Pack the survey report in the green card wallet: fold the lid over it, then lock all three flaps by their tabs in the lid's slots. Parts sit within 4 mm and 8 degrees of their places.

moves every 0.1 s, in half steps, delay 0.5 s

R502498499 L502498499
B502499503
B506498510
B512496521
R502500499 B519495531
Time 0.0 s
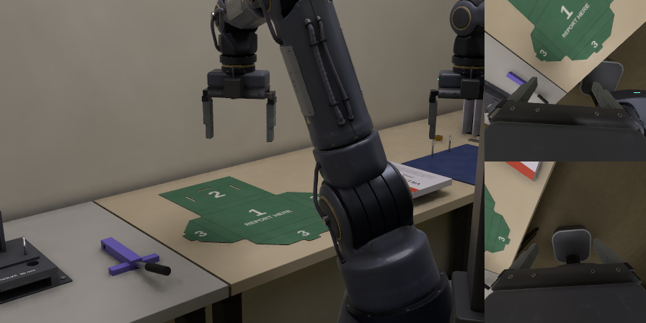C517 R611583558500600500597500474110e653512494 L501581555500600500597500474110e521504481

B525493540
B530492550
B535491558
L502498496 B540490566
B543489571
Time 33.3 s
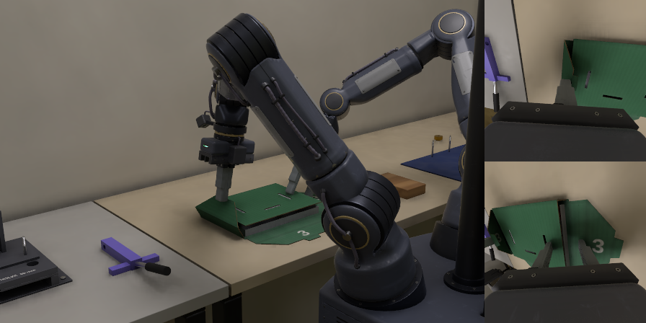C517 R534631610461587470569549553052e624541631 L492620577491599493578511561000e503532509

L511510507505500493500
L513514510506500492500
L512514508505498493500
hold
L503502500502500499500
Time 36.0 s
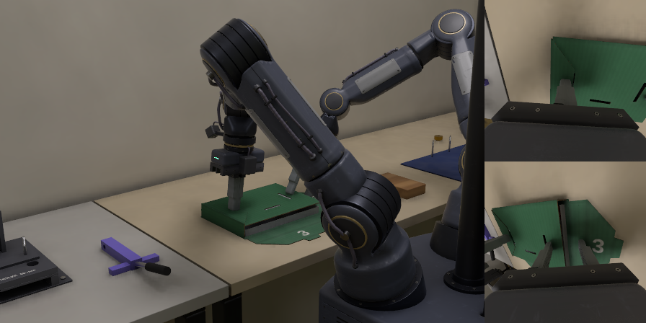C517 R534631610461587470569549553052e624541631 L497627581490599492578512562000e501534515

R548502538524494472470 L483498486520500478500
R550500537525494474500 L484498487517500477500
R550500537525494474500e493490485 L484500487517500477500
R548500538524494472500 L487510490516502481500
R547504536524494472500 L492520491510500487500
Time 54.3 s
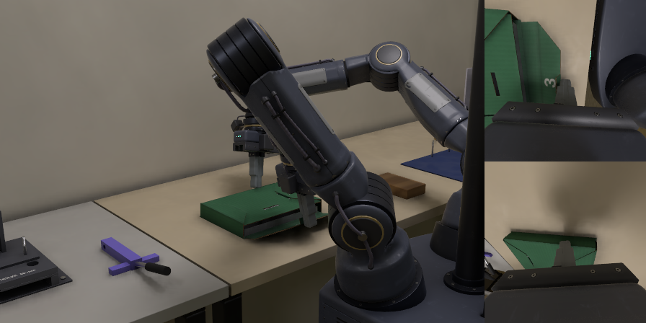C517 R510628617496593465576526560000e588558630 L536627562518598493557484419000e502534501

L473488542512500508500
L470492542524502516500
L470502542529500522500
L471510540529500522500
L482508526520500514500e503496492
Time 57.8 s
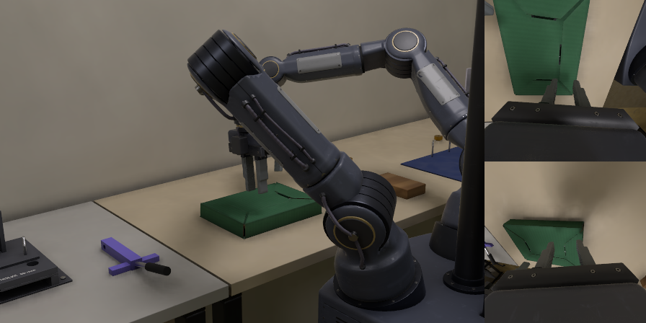C517 R521615620496593464576526559058e601549630 L505614575508599491561488422045e498537504

hold
L500500500
hold
hold
hold
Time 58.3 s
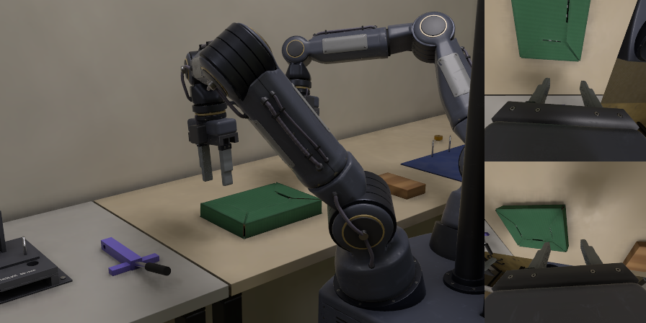C517 R535605622496593464576526559060e614541629 L487605565508599491561488422060e503534496

hold
L504498499
hold
hold
hold
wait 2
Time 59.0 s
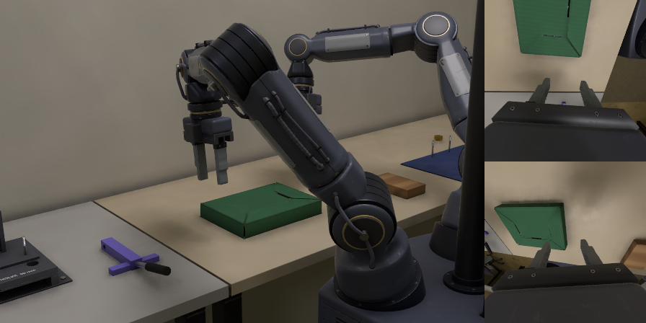C517 R535605623496593464576526559060e614542629 L487605565508599490561488422060e503534496

hold
hold
hold
hold
hold
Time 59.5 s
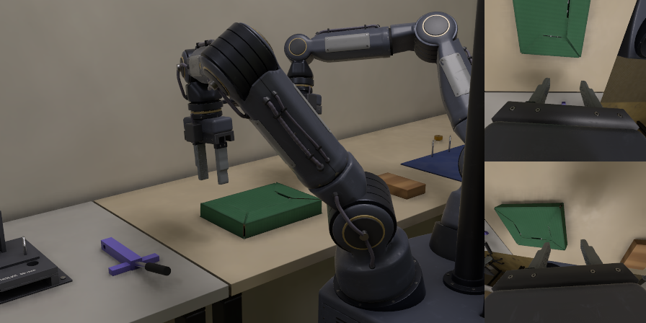C517 R535605623496593464576526559060e614542629 L487605565508599490561488422060e503534496

hold
hold
hold
hold
hold
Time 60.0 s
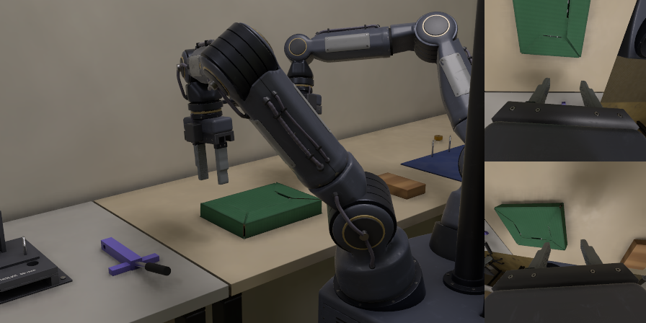C517 R535605623496593464576526559060e614542629 L487605565508599490561488422060e503534496

done
